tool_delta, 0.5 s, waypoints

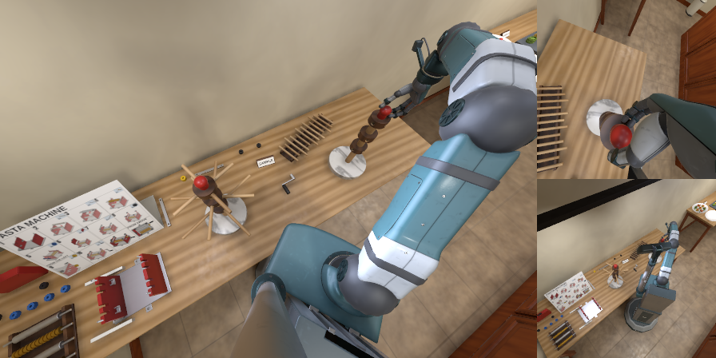R 436 502 518, -60 80 0, 80 60 0, 50, tips 15 14 124, 24 80 125, 6 80 125. Base. Camera 1737, 0 90 43, 100 0 0

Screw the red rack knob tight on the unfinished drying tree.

R501502502500489486498t500503500i499497501m500497500 B500500500
